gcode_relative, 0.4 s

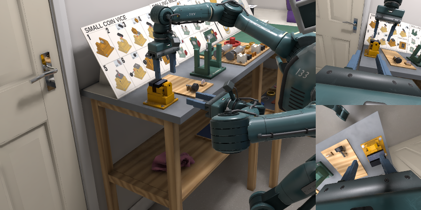R 534 -186 114, -1 0 -100, 67 74 -1, 64. L 429 -45 74, 85 -53 1, -53 -85 -1, 46. Base. Camera 404 1112 621, 11 -89 -44, -99 -10 -6

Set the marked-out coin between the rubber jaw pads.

T1 G91 G1 X-64.8 Y-58.9 Z0.9 A-0.5 B-0.5 C-38.9 S63.7
